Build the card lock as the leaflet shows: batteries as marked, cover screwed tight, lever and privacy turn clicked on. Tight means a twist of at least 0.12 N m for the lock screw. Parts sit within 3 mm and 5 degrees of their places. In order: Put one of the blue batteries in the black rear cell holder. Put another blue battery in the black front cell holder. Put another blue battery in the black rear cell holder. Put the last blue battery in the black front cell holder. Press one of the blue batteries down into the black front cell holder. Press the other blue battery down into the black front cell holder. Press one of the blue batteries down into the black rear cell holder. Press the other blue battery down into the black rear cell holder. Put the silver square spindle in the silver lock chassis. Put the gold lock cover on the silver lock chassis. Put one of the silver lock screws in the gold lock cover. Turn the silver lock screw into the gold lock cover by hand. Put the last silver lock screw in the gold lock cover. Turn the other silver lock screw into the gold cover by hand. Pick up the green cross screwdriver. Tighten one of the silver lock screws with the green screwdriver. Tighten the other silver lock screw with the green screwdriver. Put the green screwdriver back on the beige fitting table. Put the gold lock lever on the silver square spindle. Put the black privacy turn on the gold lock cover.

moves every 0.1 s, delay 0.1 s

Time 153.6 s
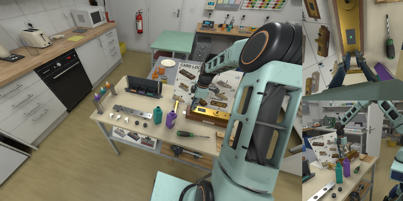C547 R569647373500600500485500401019e557525303

R501500500500442500500
R501500500500441500500
R500500500500446501500
R500500500500466501500
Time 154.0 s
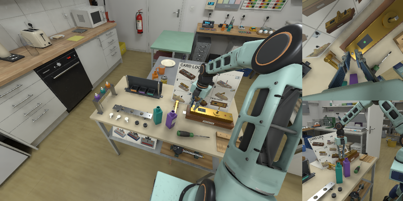C547 R569647373501600500575499434019e565526301

R500500500500489500500
R500500500
hold
hold
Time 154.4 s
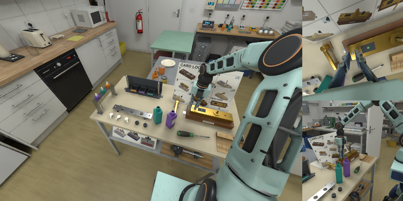C547 R569647373500600500592500460019e568527301

R500500500500500500500
R500500500500500500481
hold
hold
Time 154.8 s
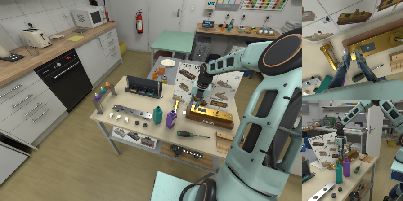C547 R569647373500600500591500460018e568527301

hold
hold
hold
R500500500500513500500
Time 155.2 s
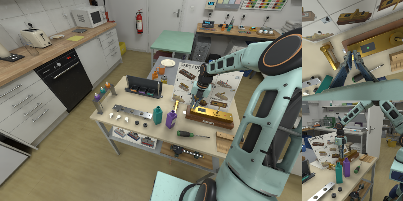C547 R569647373500600500591500459007e568527301

R500500500500537500500
R500500500500553500500
R500500500500558500500
R500500500500559499500
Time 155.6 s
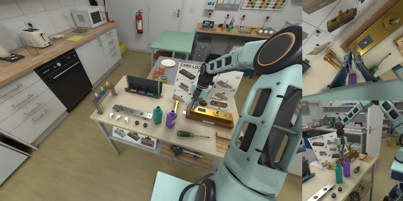C547 R569647373500600500562500422007e564526301

R500500500499559499500e478497506
R500500500499558500500
R500500500500559499500
R500501500500559499500
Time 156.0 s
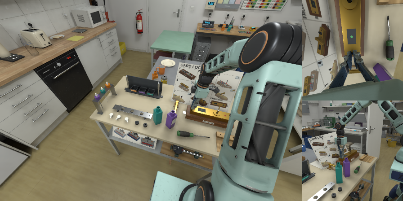C547 R569647373500600500478500403007e556525304

R500501500500559499500
R500501500500559500500
R500501499500558500500
R500501499499559500500
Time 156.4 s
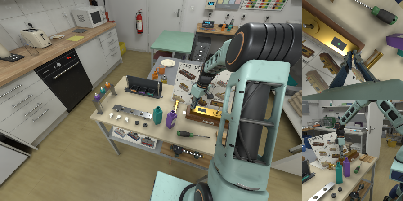C547 R569647373500600500410500457007e548525306

R500501499499558500500
R500501499500558499500
R500501499500558499500e478505506
R500501499499560500500
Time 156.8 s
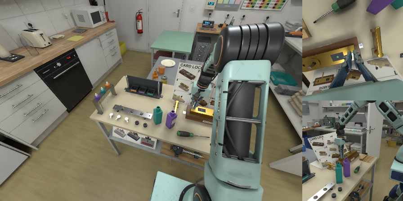C547 R569647373500600500410500543007e541525307

R499501500499559500500
R499501500500559499500
R499501500500558499500
R499501500500558499500
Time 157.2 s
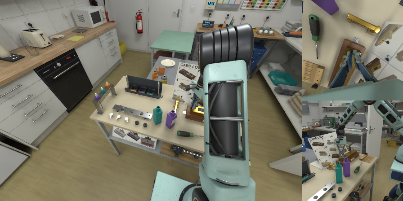C547 R569647373500600500467500595007e533528310

R499501500500558500500
R500501500500559500500
R500501500499558499500
R500501500499558499500
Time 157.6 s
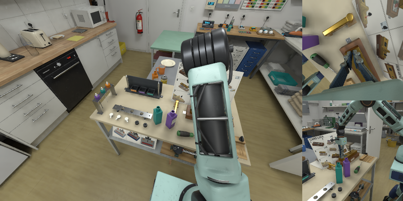C547 R569647373500600500553500585007e525531312

R500501500500558499500e479514507
R500501500500545499500
R500501500500521499500
hold
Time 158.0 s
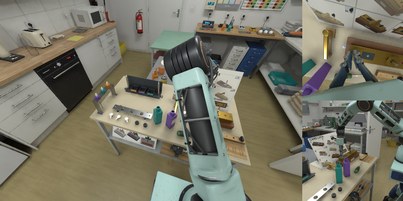C547 R569647373500600500600500508007e518536315

R500501500500501500500
hold
hold
R500501500500499500514
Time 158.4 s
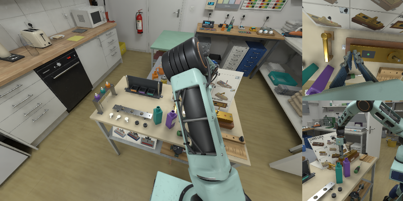C547 R569647373500600500600500503007e517536315

R500501500500499500511
hold
hold
R500501501500487500500
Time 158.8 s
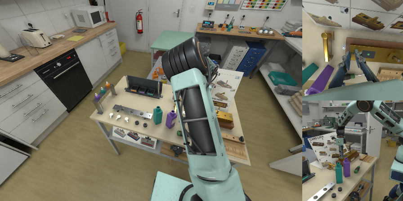C547 R569647373500600500600500504018e517536315

R500501500500463500500
R500501500500446501500
R501501500499441501500
R499501501500441501500
